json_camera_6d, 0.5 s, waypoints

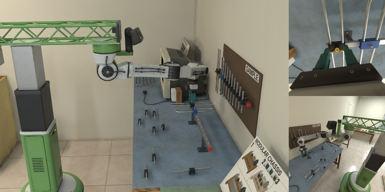R 328 26 2210, 2 93 36, 12 36 -93, 44. Base. Camera 978, -2 -93 -36
{"arm": {"position": [0.328, 0.026, 2.210], "rotation": [0.993, -0.060, 0.101, 0.116, 0.357, -0.927], "gripper": 0.044}, "base": [0.000, 0.000, 0.000]}

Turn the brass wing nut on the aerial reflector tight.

{"arm": {"position": [0.341, 0.022, 2.219], "rotation": [0.976, -0.094, 0.194, 0.215, 0.350, -0.912], "gripper": 0.044}, "base": [0.000, 0.000, 0.000]}
